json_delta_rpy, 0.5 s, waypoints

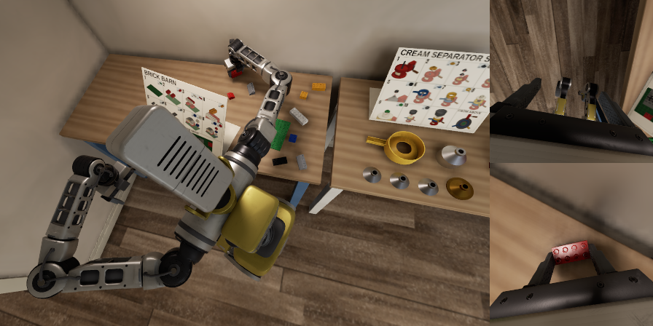R 429 -655 21, 28 -19 -94, -53 -84 1, 63. L 386 121 169, 0 0 -100, 0 -100 0, 110. Base. Camera -161 66 907, 28 -29 -92, -85 -51 -10

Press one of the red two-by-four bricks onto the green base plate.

{"right": {"position": {"x": -6.8, "y": 14.3, "z": 48.1}, "rotation": {"roll": 0.0, "pitch": 0.0, "yaw": 21.9}, "grip": 0.48}, "base": {"forward": -0.3, "left": 0.0, "turn_left": 0.0}}
